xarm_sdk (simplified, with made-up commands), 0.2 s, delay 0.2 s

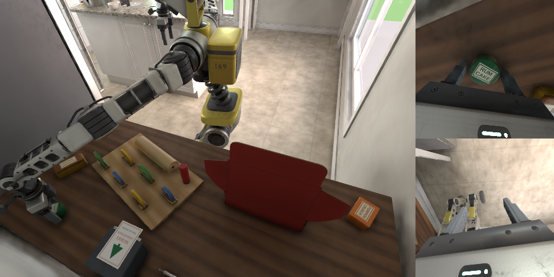R 310 -300 1053, 0 0 -100, 0 -100 0, 80. L 419 639 825, 0 0 -100, 76 -65 0, 74. Base. Camera -234 848 1519, 21 -67 -71, -97 -24 -6
right.set_servo_cartesian([310.2, -299.8, 1053.3, -179.8, 0.1, 0.1])
right.set_gripper_position(618)
left.set_servo_cartesian([419.2, 638.7, 825.4, 179.8, -0.1, 49.2])
left.set_gripper_position(568)
base.move(0.0, 0.0, 0.0)

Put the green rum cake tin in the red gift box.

right.set_servo_cartesian([310.1, -299.8, 1053.3, -179.8, 0.1, 0.1])
left.set_servo_cartesian([418.8, 638.8, 825.4, 179.8, -0.1, 49.2])
left.set_gripper_position(522)
base.move(-0.2, 0.0, 0.0)
